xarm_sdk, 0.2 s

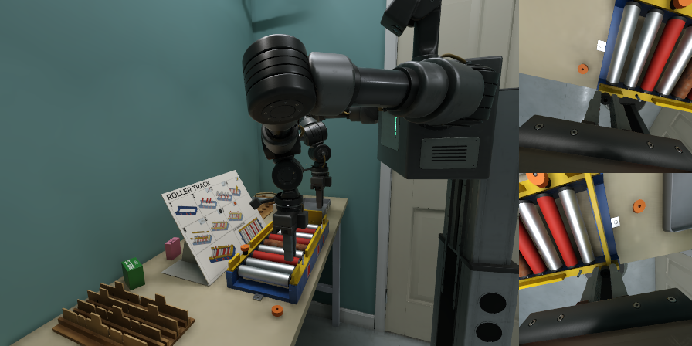R 341 -173 128, 0 0 -100, -18 -98 0, 17. L 410 250 128, 0 0 -100, -18 -98 0, 17. Base. Camera 327 861 452, 24 -95 -18, -97 -23 -5
right.set_servo_cartesian([341.5, -173.4, 127.9, -179.9, 0.2, -10.6])
right.set_gripper_position(131)
left.set_servo_cartesian([409.7, 250.2, 128.0, 179.9, 0.1, -10.6])
left.set_gripper_position(131)
base.move(0.0, 0.0, 0.0)

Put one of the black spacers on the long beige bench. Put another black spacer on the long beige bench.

right.set_servo_cartesian([347.2, -230.1, 124.8, -180.0, 0.1, -10.6])
right.set_gripper_position(85)
left.set_servo_cartesian([428.4, 311.4, 127.8, 180.1, -0.1, -10.5])
left.set_gripper_position(88)
base.move(0.2, 0.0, 0.0)
